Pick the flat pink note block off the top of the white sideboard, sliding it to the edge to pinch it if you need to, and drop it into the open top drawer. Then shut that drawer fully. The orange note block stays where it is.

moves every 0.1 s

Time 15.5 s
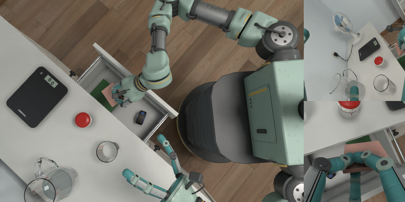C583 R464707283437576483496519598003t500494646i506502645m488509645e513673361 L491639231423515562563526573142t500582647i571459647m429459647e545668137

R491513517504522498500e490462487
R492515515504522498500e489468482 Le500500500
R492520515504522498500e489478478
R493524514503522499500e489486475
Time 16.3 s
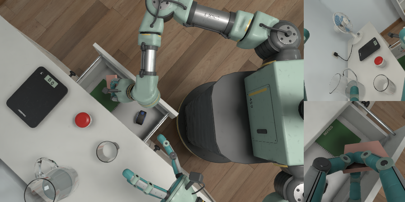C583 R458726294442578523549510587003t500494646i506502645m488509645e506659346 L491639231423515562563526573142t500582647i571459647m429459647e545668137

R499556504501517498500e489513465
R501557501501513498500e491517464
R503557499500509499500e494528470
R504557496500507499500
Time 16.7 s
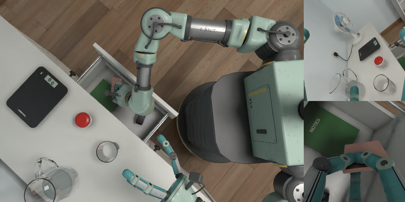C583 R457746295449579535564508577003t500494646i506502645m488509645e502664333 L491639231423515562563526573142t500582647i571459647m429459647e545668137

R505556495499506499500
R505553495499505499500
R505542497
R504531497499502500500
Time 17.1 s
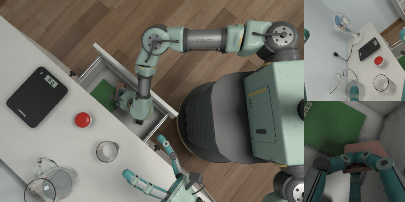C583 R459766293453580537569507572003t500494646i506502645m488509645e503679327 L491639231423515562563526573142t500582647i571459647m429459647e545668137

R503518499
R502511499
R501504500
hold
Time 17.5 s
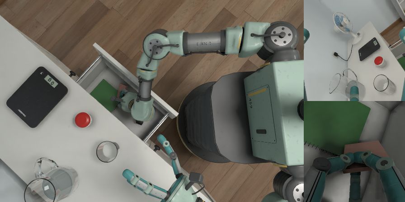C583 R459772292453580537570508571003t500494646i506502645m488509645e504683326 L491639231423515562563526573142t500582647i571459647m429459647e545668137

hold
hold
R501500501t500510494i487493491m513491493
Rt500501500i499500500m501500500
R501501501t500499500i501501500m499501500
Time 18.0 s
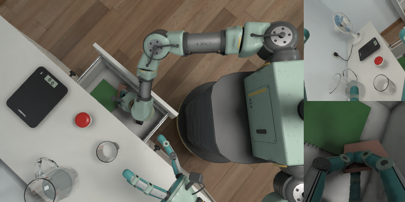C583 R459772293453580537570508571005t500493646i507502646m487510646e504684326 L491639231423515562563526573142t500582647i571459647m429459647e545668137

R501500500t500498500i502502500m498501500
R502497499t500497499i503502499m498501499
R504492498t500490500i508505500m494503500
R506483497t500482500i513508501m487506500
